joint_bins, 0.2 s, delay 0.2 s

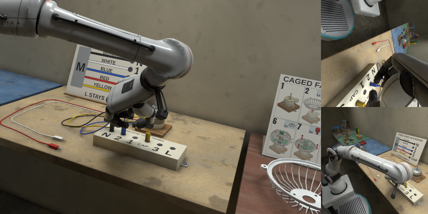R joints 58 31 71 -5 124 139, 503 -400 96, 61 3 -80, -24 96 -15, 9, tips 24 45 155, 25 88 157, 9 62 103, -14 57 93, -30 55 85. Torso joints 309. Base. Camera -211 -757 444, 88 35 -33, 40 -91 13

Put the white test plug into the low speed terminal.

112 115 138 105 126 129 15 128 128 128 128 128 128 128 127 129 128 128 128 128 128 128 128 128 128 128
